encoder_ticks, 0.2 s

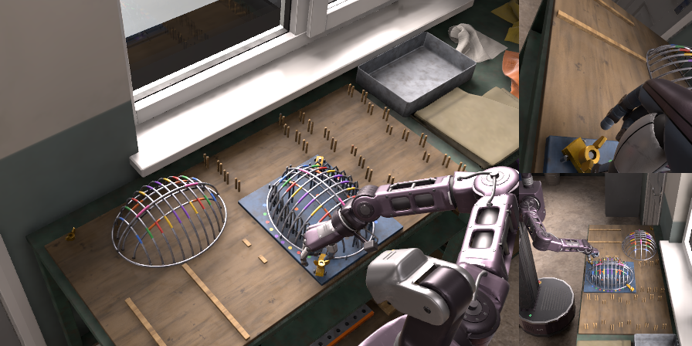R joints 91 69 -119 105 106 -30 -38, 444 -237 55, 0 0 -100, 53 85 0, 22, tips 6 16 104, 13 64 105, 6 36 63, -8 33 56, -17 33 50. Torso joints 709. Base. Camera -126 438 1269, 52 -45 -73, -63 -78 3
3083,2835,690,3245,3259,1711,1619,22,6,16,104,13,64,105,6,36,63,-8,33,56,-17,33,50,709,0,0,2048

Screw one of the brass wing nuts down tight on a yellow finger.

3093,2828,667,3271,3217,1733,1671,27,12,10,104,13,65,105,6,36,63,-8,33,56,-17,33,50,711,0,0,2048
